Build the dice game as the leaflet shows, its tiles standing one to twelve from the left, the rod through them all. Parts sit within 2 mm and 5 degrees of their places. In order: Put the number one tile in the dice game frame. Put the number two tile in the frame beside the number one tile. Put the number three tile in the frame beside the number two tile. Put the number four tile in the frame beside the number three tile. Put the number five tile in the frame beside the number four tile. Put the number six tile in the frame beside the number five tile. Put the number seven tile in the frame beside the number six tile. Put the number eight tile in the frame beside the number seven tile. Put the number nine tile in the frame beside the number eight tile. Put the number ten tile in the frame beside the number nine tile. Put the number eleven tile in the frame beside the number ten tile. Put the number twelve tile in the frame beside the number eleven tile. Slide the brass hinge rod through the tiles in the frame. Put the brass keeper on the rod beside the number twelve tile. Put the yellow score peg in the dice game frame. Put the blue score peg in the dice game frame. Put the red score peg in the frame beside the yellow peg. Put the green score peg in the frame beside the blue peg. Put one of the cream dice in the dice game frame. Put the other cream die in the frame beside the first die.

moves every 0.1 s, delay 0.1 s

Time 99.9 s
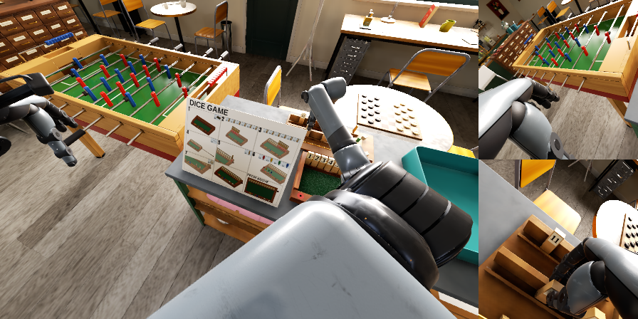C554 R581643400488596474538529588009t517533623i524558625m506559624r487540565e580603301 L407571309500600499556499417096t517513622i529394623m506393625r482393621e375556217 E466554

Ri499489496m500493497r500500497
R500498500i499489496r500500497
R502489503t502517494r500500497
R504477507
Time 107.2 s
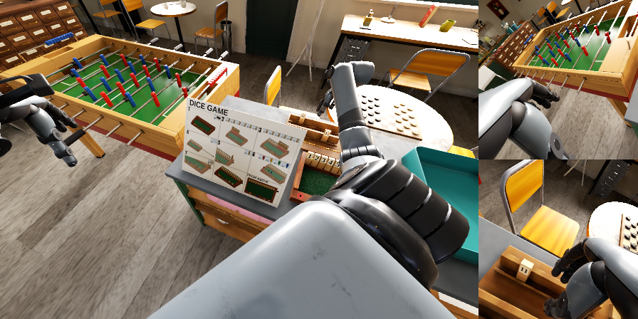C554 R590630414468593483539529587035t516521624i526572625m506572625r487541567e577595314 L407571309500600499556499417096t517513622i529394623m506393625r482393621e375556217 E466554

R483515521
R489516507
R494511500
hold
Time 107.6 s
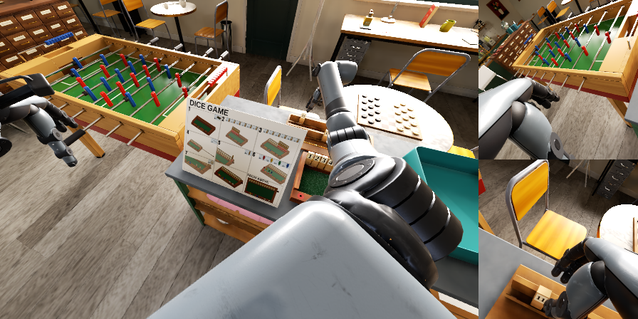C554 R583636423466593484539529587035t516521624i526572625m506572625r487541567e570591321 L407571309501600499556499417096t517513622i529394623m506393625r482393621e376556217 E466554

hold
hold
R498505499t501503500i500495500m500496500
R496510498500500501500t501505500i499493500m500494500
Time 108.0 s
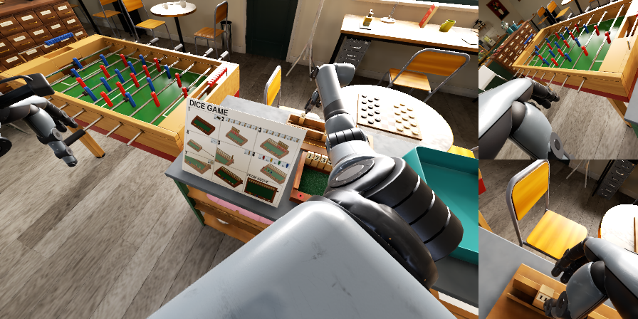C554 R583636424466593485539529587034t516521624i526572625m506572625r487541567e570591321 L407571309501600499556499417096t517513622i529394623m506393625r482393621e375556217 E466554

R495513497t500505500i499493500m500494500
R495512498t500505500i499493499m500494499
R496509498t500504500i499493499m500494499
R498505499t500504500i499493500m500495500
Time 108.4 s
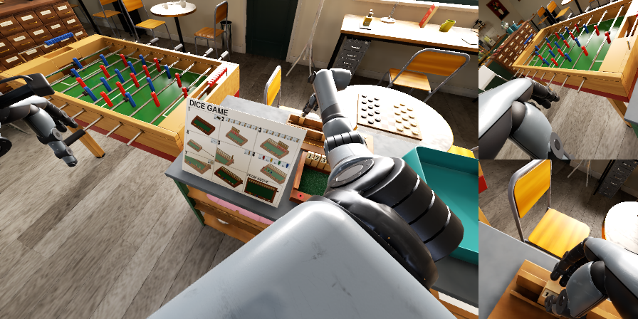C554 R580642423465592485539529587020t517527624i525563625m506564624r487541567e569594320 L407571309500600499556499417096t517513622i529394623m506393625r482393621e375556217 E466554

R499502499t500504500m500496500
Rt500505500m500496500
Rt500501500i500498499m500499500
Rt501506498i500494498m500498499r500500499
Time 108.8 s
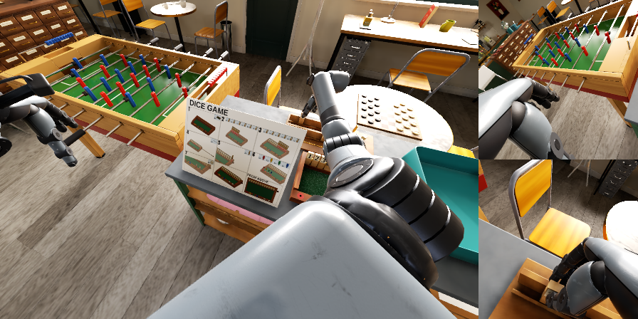C554 R580642422465592485539529587012t517530624i524558625m506559625r487541567e569594320 L407571309501600499556499417096t517513622i529394623m506393625r482393621e375556217 E466554

R500501500t501513496i499491497m500495497r500500497
Rt502518494i499490497m500493497
R500500500i499490496m500493497r500500497
Rt502518494i499489496m500493497r500500497
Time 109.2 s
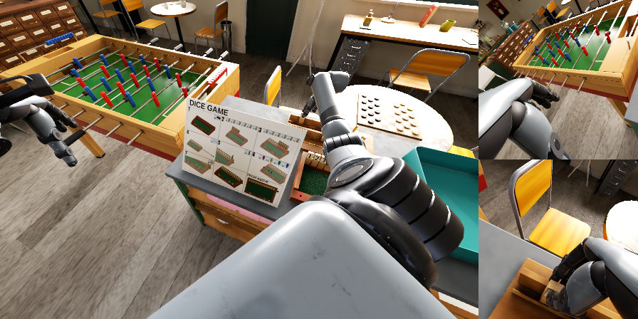C554 R580643422465592485539529587009t517532623i524557625m506558624r487541564e569594320 L407571309501600499556499417096t517513622i529394623m506393625r482393621e375556217 E466554

R500498500r500500497
R501490503r500500497
R504480507
R507467509r500501497
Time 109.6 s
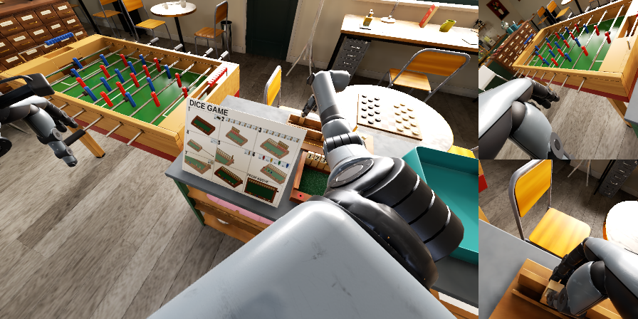C554 R580641423465592485539529587009t516532623i524557625m506558624r487541561e569593320 L407571309500600499556499417096t517513622i529394623m506393625r482393621e375556217 E466554

R510460506
R517467489501500501500
R524479471501500502500r500501498
R527490459500501503500
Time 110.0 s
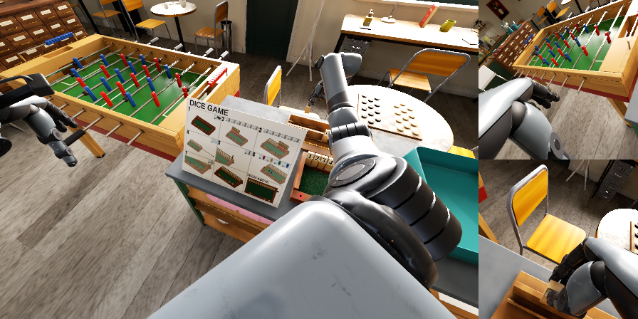C554 R587626421464592486539529588009t516532623i524557625m506558624r487542558e575591318 L407571309501600499556499417096t517513622i529394623m506393625r482393621e376556216 E466554

R528495455e525522462
R527499454500501502500
R526499454501501502500
R526500453501500503500
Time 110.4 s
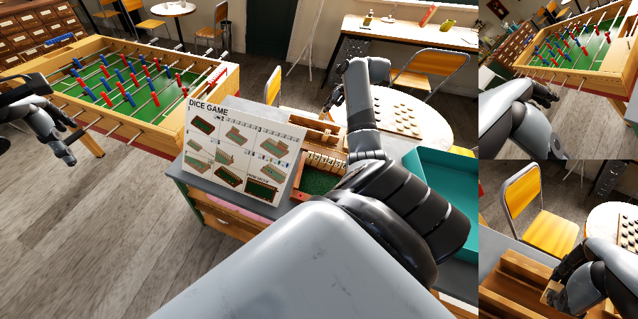C554 R596623405462592487539529587009t516532623i524557625m506558624r486543556e582598306 L407571309501600499556499417096t517513622i529394623m506393625r482393621e375556217 E466554

R527500453500500503500
R527499454500500502500
R526499454500500502500
R526500454500501502500
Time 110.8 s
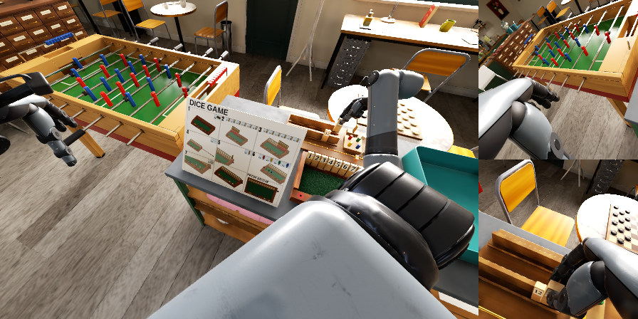C554 R609623383459590489539528588009t516532623i524557625m506558624r486543556e587606287 L407571309501600499556499417096t517513622i529394623m506393625r482393621e375556217 E466554

R526500453500501502500
R526499453500500503500
R526499454500500503500
R526499455500501502500
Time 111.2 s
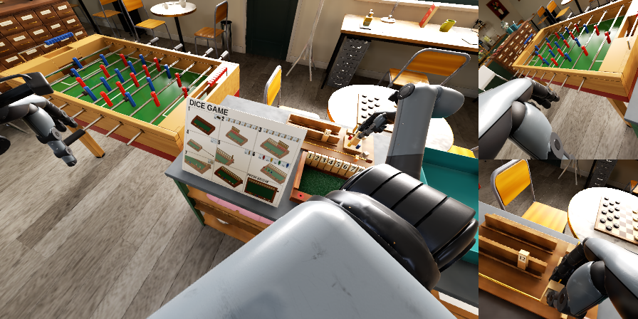C554 R620622363456589490539529588009t516532623i524557625m506558624r486543556e589608274 L407571309501600499556499417096t517513622i529394623m506393625r482393621e375556217 E466554

R526499455501501502500
R526499454501500502500
R525500455500500502500
R522506461500501502500
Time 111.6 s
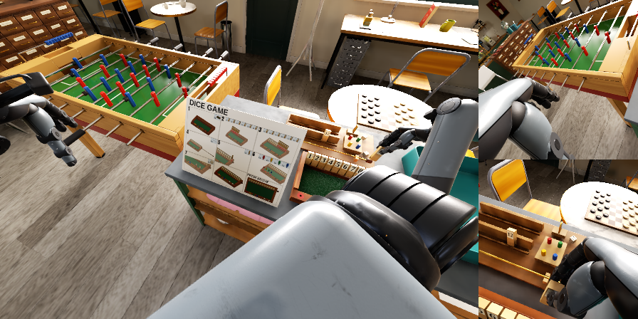C554 R630622346453588492539528588009t516532623i524557625m506558624r486543556e590608265 L407571309501600499556499417096t517513622i529394623m506393625r482393621e375556217 E466554

R517513468
R509517483500500501500
R501517496
R499511502
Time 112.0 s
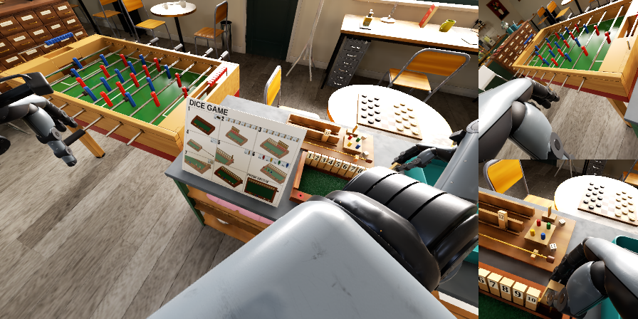C554 R637628333451587493538529588009t516532623i524557625m506558624r486543556e589609258 L407571309500600499556499417096t517513622i529394623m506393625r482393621e375556217 E466554

R499504501
hold
hold
R500502500499502501500
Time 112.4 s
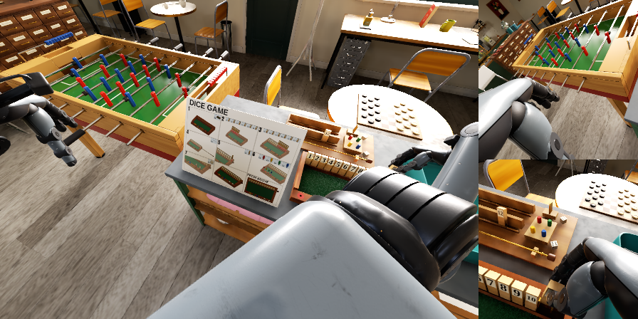C554 R637630333451587493538529588009t516532623i524557625m506558624r486543556e589609258 L407571309500600499556499417096t517513622i529394623m506393625r482393621e375556217 E466554

R500505500497504503500
R500506499498503502500
R500505499
R501503498
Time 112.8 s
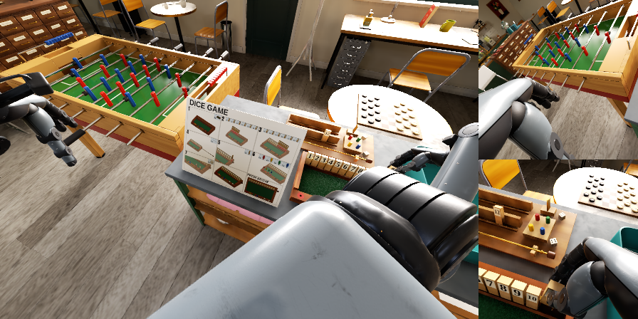C554 R637632332449586492541532585009t516532623i524557625m506558624r486543556e588609258 L407571309500600499556499417096t517513622i529394623m506393625r482393621e375556217 E466554

R501501499499500499500
R498500500498498495500
R495500502497496491500
R494501502496496490500
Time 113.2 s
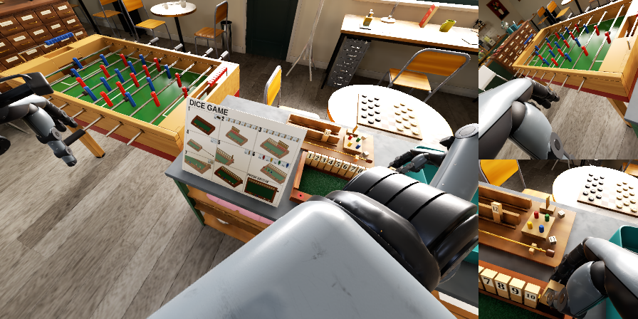C554 R636632332453588490541532586009t516532623i524557625m506558624r486543556e588610257 L407571309500600499556499417096t517513622i529394623m506393625r482393621e375556217 E466554

R495502501496497492500
R496505499498498495500
R497509497
R498511496500500500500
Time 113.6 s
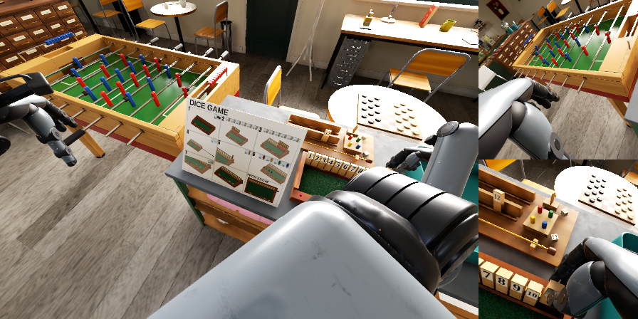C554 R635634332463592485541531586009t516532623i524557625m506558624r486543556e587611255 L407571309501600499556499417096t517513622i529394623m506393625r482393621e375556217 E466554

R498511496
R498510497
R498507498
R499504499
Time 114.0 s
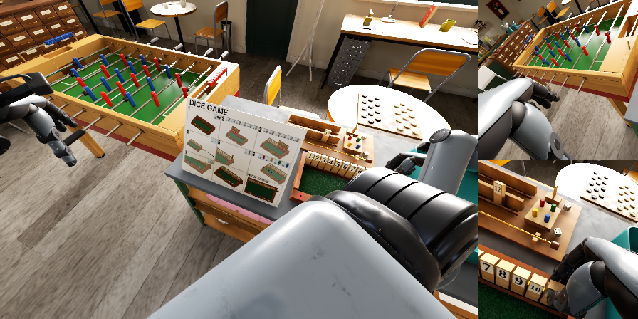C554 R634638331463592485541531586009t516532623i524557625m506558624r486543556e585612254 L407571309500600499556499417096t517513622i529394623m506393625r482393621e375556217 E466554

hold
hold
hold
R500499500t502509498i500494498m500497499
Rt500501500i500499500m500499500
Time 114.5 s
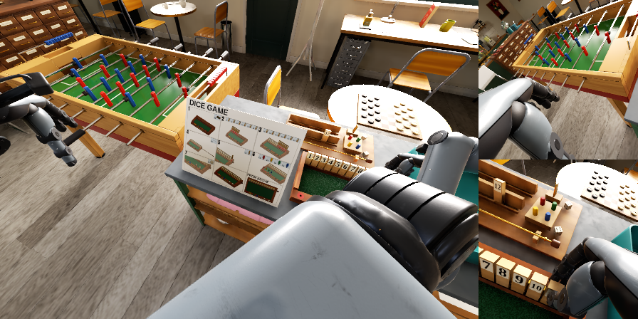C554 R634639331463592485541531586009t516532623i524557625m506558624r486543556e584612253 L407571309501600499556499417096t517513622i529394623m506393625r482393621e375556217 E466554

Rt500499500i500501500m500501500
R500499500t500499500i500502500m500502500
R501498500t500499500i500502500m500502500
R501496500t500498500i500503500m500503500
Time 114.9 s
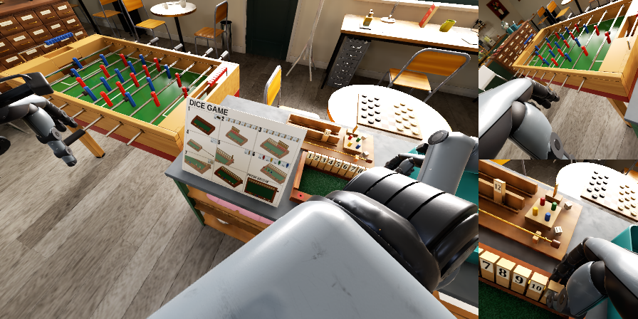C554 R634639331463592485541531586014t516530624i525559625m506560624r486543556e585612254 L407571309500600499556499417096t517513622i529394623m506393625r482393621e375556217 E466554

R503489504t500492500i501511500m500509500r500499504
R504481510500500499500t500491500i501513500m500511500r500498506
R497480524499499498500t500494500r500498507
R487484538498498496500r500499505
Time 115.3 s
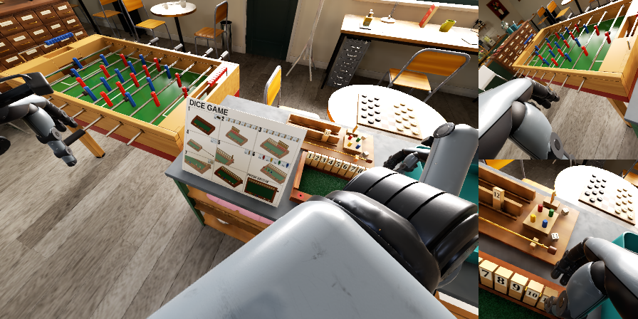C554 R634632336464592484541531586033t516522624i526571625m506571624r487541562e588610258 L407571309500600499556499417096t517513622i529394623m506393625r482393621e375556217 E466554

R479491546498497495500i500501499r500500504
R474496549498497495500t501500500
R473498549498498495500r500500502
R473499549499498494500
